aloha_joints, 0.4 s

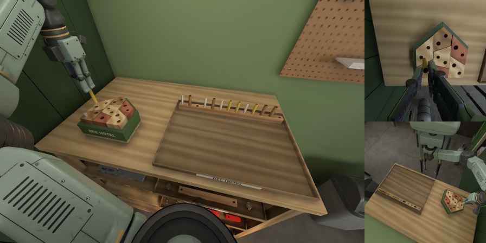R joints -75 113 74 63 74 115 15, 664 362 198, 0 -2 -100, -19 -98 2, 11. Torso joints 597. Base. Head 2 45. Camera 237 3 450, 71 2 -70, 3 -100 0
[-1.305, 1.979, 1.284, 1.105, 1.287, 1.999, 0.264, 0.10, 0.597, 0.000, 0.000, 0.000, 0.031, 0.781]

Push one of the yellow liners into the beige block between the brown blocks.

[-1.310, 1.976, 1.293, 1.084, 1.305, 1.995, 0.299, 0.07, 0.597, 0.000, 0.000, 0.000, 0.032, 0.781]
